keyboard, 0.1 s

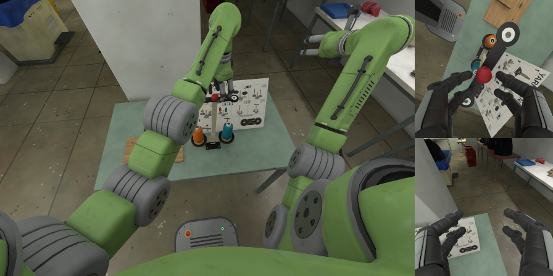R 392 308 572, 8 53 85, 100 -1 -9, 71, tips 19 -43 146, 18 44 146, -18 44 147, -18 -44 147. L 45 453 496, 0 100 0, -55 -1 83, 41, tips 19 28 147, 18 -29 147, -18 -28 147, -18 28 147. Base. Camera 838, 0 85 53, 100 0 0

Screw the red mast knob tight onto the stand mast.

L> a3 w3 q12
